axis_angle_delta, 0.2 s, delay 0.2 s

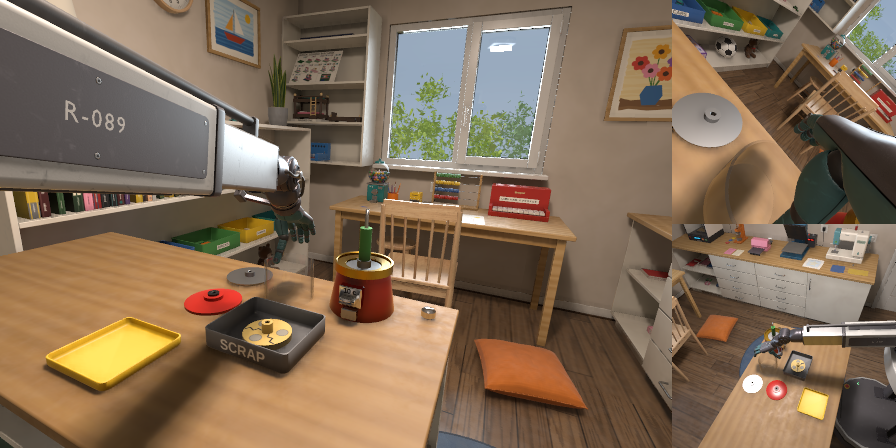R 800 101 114, 1 0 -100, 99 13 1, 93, tips 15 -30 110, 21 123 106, 4 124 110, -12 125 107, -30 119 84. Base. Camera 82 -237 380, 93 28 -24, 30 -95 4

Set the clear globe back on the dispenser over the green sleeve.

position: 0.0 0.0 -1.2; rotation: -0.11 0.68 0.73 0.3; thumb: 0.0 0.1 0.1; index: 0.0 0.0 0.0; middle: 0.0 -0.1 0.1; ring: 0.0 -0.1 0.0; little: 0.0 -0.1 0.1
base: 0.0 0.0 0.0
